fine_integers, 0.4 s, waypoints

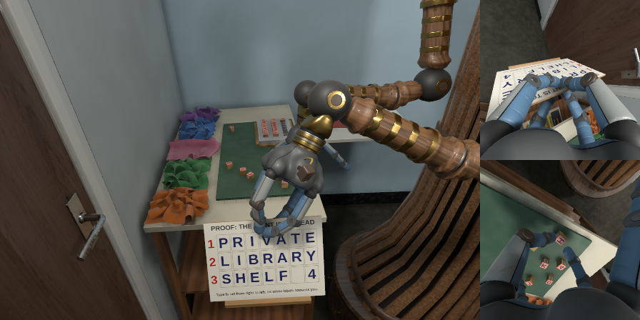R 444 -65 840, 0 0 -100, 23 97 -1, 28, tips 0 -24 179, 146 0 158, 0 23 179, -146 0 158. L 587 403 1028, 48 43 -76, 58 49 65, 4, tips 0 12 175, 11 0 175, 0 -12 176, -11 -1 176. Base. Camera 575 835 1484, 9 -83 -55, -100 -6 -8
44378,-6481,84023,-3623,-31167,82,2778,0,-2398,17895,14576,1,15771,-20,2340,17907,-14553,2,15768,58749,40319,102777,11373,24706,9171,390,0,1173,17547,1102,3,17544,-31,-1176,17567,-1094,-71,17556,0,0,0

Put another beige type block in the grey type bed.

44285,-6416,82330,-3761,-31165,-32,2819,0,-2344,17910,14528,1,15758,-20,2327,17909,-14554,3,15848,58733,40289,102844,11386,24698,9229,0,-500,-922,15968,-2395,-1889,14444,1671,2627,14163,2205,1435,14757,8,-18,-3
